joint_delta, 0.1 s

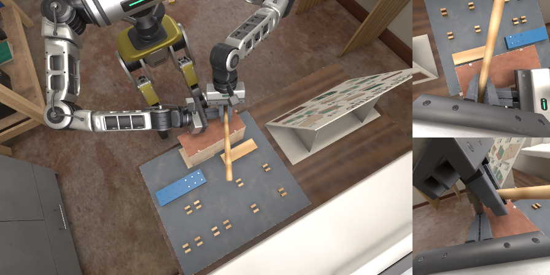R joints 66 32 -84 97 -74 23 -41, 463 79 145, 16 91 -38, 98 -17 1, 1. L joints 85 33 -83 102 -109 79 42, 501 76 173, 34 -16 -93, -46 -89 -2, 13. Torso joints 388. Base. Camera 754 -88 806, -33 11 -94, 47 88 -6

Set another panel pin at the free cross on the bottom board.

R503502497503497501505499 L535496523503536540501487 B500500500
